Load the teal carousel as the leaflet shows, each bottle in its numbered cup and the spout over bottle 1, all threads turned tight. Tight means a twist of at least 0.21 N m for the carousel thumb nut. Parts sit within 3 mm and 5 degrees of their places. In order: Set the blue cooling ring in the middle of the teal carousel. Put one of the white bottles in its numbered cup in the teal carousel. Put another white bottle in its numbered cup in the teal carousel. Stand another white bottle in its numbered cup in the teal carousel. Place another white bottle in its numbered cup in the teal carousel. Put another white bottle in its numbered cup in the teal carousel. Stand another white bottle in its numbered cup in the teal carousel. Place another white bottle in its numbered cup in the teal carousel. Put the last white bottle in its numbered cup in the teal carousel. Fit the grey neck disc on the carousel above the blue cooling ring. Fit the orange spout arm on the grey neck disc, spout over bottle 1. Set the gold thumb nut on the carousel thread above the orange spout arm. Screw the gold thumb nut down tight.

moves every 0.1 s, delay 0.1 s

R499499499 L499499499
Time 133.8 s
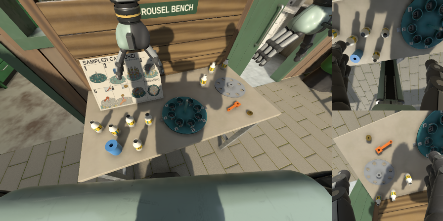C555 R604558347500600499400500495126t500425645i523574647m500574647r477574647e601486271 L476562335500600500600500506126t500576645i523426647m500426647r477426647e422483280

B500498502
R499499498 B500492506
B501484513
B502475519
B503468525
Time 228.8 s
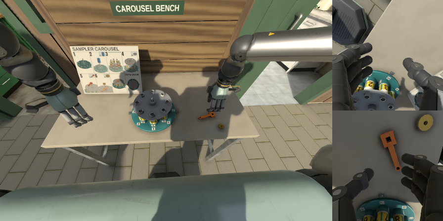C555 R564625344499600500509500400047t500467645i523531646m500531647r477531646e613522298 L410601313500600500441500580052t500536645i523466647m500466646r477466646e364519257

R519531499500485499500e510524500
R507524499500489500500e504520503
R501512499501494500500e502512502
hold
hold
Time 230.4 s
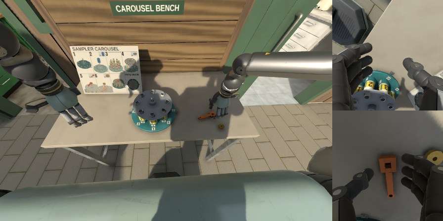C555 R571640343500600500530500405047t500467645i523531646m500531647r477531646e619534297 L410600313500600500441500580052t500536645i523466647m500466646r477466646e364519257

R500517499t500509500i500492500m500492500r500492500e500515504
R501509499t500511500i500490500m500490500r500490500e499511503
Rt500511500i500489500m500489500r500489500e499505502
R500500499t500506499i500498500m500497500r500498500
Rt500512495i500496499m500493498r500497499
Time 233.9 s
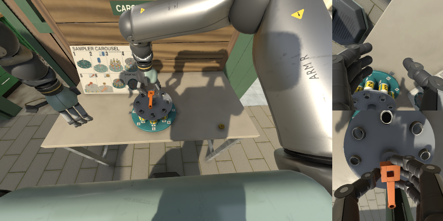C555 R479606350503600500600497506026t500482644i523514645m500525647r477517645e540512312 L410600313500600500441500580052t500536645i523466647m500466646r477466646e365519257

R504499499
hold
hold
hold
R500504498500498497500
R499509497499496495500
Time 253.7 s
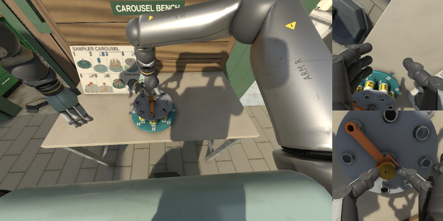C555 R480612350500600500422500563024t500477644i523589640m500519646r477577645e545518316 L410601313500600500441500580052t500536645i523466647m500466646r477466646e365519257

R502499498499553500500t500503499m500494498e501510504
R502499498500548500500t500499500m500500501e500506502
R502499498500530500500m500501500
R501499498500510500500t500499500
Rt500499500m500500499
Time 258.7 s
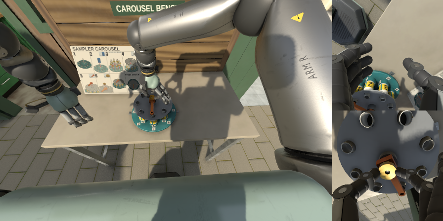C555 R480612350500600500592500461023t500478644i523586642m500520646r477585641e543514314 L410601313500600500441500580052t500536645i523466647m500466646r477466646e365519257

R502499499500550500500m500474489r500494503
R502499499500550500500t500517493
R502499499500550500500m500475489e500508503
R502499499500550500500e497500499
R502499499500550500500e497499499
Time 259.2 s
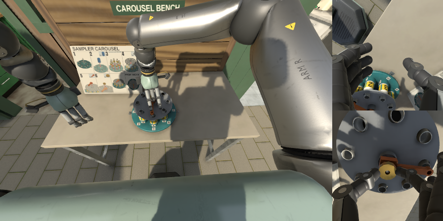C555 R480612349500600500521500402023t500478644i523585642m500520646r477578645e545519316 L410601313500600500441500580052t500536645i523466647m500466646r477466646e365519257

R502499499500550500500e498500500
R502499499500550500500e498501500
R502499499500551500500e498501500
R502499498500550501500e498499499
R502499498500550501500
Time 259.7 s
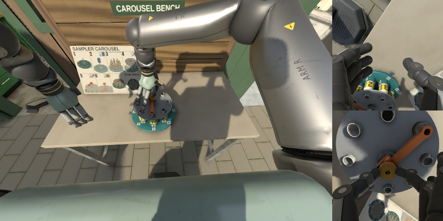C555 R480612350500600500432500427023t500479644i523585642m500520646r477578645e545519316 L410601313500600500441500580052t500536645i523466647m500466646r477466646e365519257

R502499498499551500500e498502500
R502499498499550500500e496499499
R502499498500551500500e497498499
R502499498500551500500t500517494m500473489e498500500
R502499498500550500500e498501500
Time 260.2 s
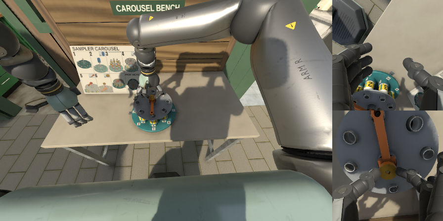C555 R481612350500600500401500515023t500479644i523585642m500520646r477578645e545518316 L410601313500600500441500580052t500536645i523466647m500466646r477466646e365519257

R501499498500550500500e497500499
R501499498500550500500e498503501
R501499498500550501500t500512496m500480492e499505502
R501499499500550501500t500504499m500493498
R501499499500547500500t500500499m500501500
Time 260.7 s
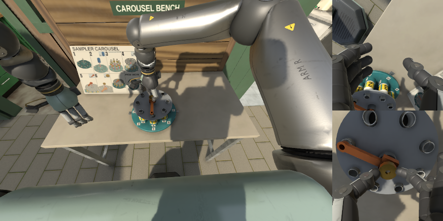C555 R480612350500600500454500589024t500479644i523585642m500520646r477578645e545519317 L410600313500600500441500580052t500536645i523466647m500466646r477466646e365519257

R501499499499530500500t500499500e498505502
hold
Rt500499500m500501500
Rt500498500m500503500
Rt500497500m500503500
R501499499501498500500
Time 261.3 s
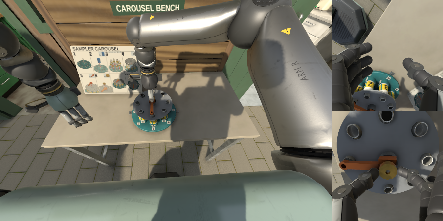C555 R480612350500600500489500599029t500476644i523585642m500523647r477578645e545522318 L410601313500600500441500580052t500536645i523466647m500466646r477466646e365519257

R501499499501486500500i500509494r500512494
R501499499500472500500t500499500i500513491r500514492
R501499499500460500500t500499500i500512491r500516490
R502500498500452500500t500499500i500507494r500513491
R501499498500449500500i500504497r500510492e494487493
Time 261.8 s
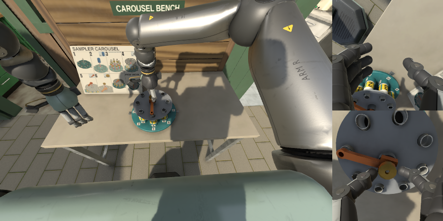C555 R480612350500600500453500588034t500474645i523596635m500525647r477591638e545519317 L410601313500600500441500580052t500536645i523466647m500466646r477466646e365519257

R501499499500448500500i500508493r500506495
R501499499501448500500i500508493
R501499499500449500500i500504496r500504496e493488492
R501499499500448500500t500499500i500503497
R501499499500449500500
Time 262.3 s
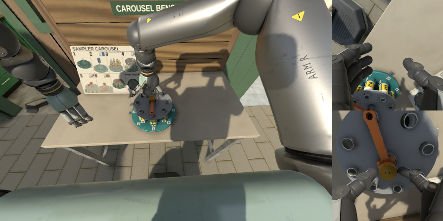C555 R480612350500600500400500509035t500473645i523601631m500525647r477600632e542512313 L410601313500600500441500580052t500536645i523466647m500466646r477466646e365519257

R501499498500449500500r500502498e492488491
R501499498500447500500
R502499499501448500500i500504496e495494495
R501499499500448501500e498499499
R501499500500449501500r500503498e498501500
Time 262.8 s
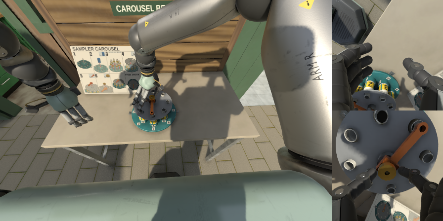C555 R481612350501600500438501421035t500472645i523600631m500525647r477599633e539506308 L410601313500600500441500580052t500536645i523466647m500466646r477466646e365519257

R501500500501449500500e498501500
R502500499501448500500r500504496e498502501
R501499498500448500500e499503501
R501499498500448500500e498502500
R501499499500448500500e497501500
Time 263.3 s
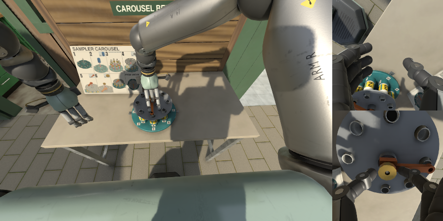C555 R480612350500600500531500405035t500472645i523600631m500525647r477602630e539506308 L410601313500600500441500580052t500536645i523466647m500466646r477466646e365519257

R501499499501448500500e498502501
R501499499501448500500e499502501
R502499499500448500500e498501500
R501499499500448500500e497501500
R501499499500449500500e498502501
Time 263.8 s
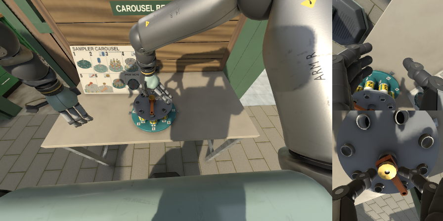C555 R481612350500600500596500474035t500472645i523600631m500525647r477603629e539506308 L410600313500600500441500580052t500536645i523466647m500466646r477466646e365519257

R501499499500449500500e499502501
R501500499501448500500e499501500
R501500499501447500500t500501500i500502498m500498500e498501500
R502499499500449500500t500504500m500495500
R502499499500451500500
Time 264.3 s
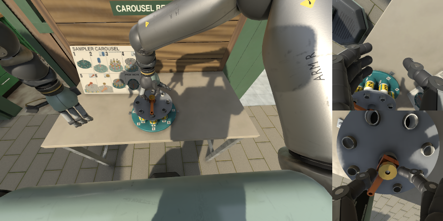C555 R480612350500600500575500566035t500472645i523600631m500525647r477603629e538506308 L410601313500600500441500580052t500536645i523466647m500466646r477466646e365519257

R501499498500464500500t500504500i500503497m500495500
R501499498500478500500t500504500m500497500
Rt500509498i500502498m500485495r500498502
R500499499500502501500t500518493i500499501m500470486r500495504
R500499499500515501500t500523490i500496503m500464481r500494505
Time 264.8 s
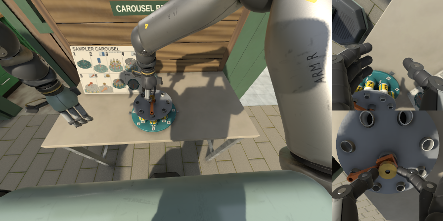C555 R481612350501600500528500596027t500477645i523599633m500522647r477602629e536502305 L410601313500600500441500580052t500536645i523466647m500466646r477466646e365519257

R500499499500528500500t500520492i500494504m500468485r500494505
R500498499500541500500i500494504m500469486r500494505
R500498499500550500500t500519493i500493504m500470487r500493505
R501498499500552500500t500518493i500493504m500471487r500493504
R501498500500554500500t500517494i500493504m500472488r500493504
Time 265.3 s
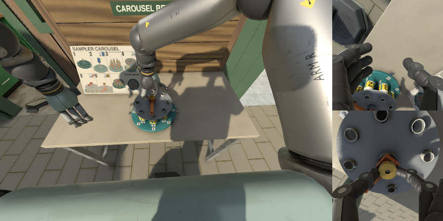C555 R481612349500600500576500565024t500478644i523591638m500520646r477593636e539506309 L410601313500600500441500580052t500536645i523466647m500466646r477466646e365519257

R501498500500554500500i500493504m500473488r500493504
R501498500500554500500t500516494i500493504m500474489r500493504
R501499500500554500500i500493503r500493503
R502499500500553500500m500475489r500494503
R502499500500552500500
